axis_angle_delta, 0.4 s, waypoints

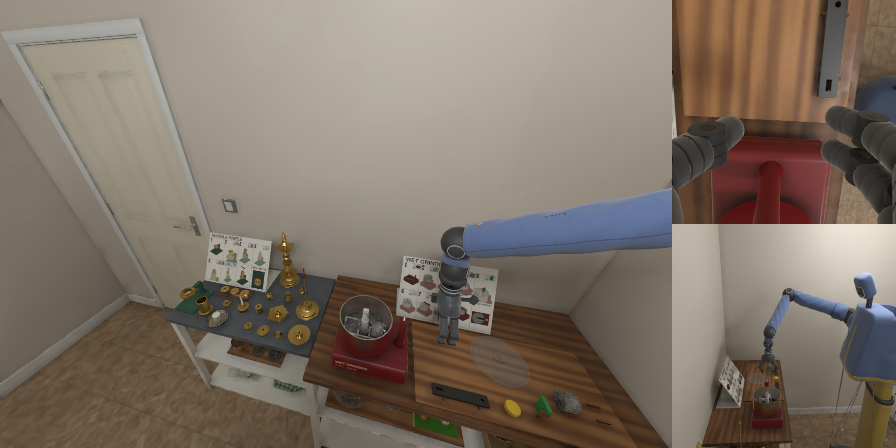R 740 -152 1056, 0 -10 -100, -99 -10 1, 64, tips 0 -44 177, 15 42 178, -15 43 178. Base. Camera 144 26 1760, 82 30 -50, 34 -94 0

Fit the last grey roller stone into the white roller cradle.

position: 0.6 -14.8 -3.2; rotation: 1.00 0.07 0.02 6.7; gripper: 6.4; thumb: 0.0 0.0 0.0; index: 0.0 0.1 0.0; middle: 0.0 0.0 0.0
base: 0.0 0.0 0.0
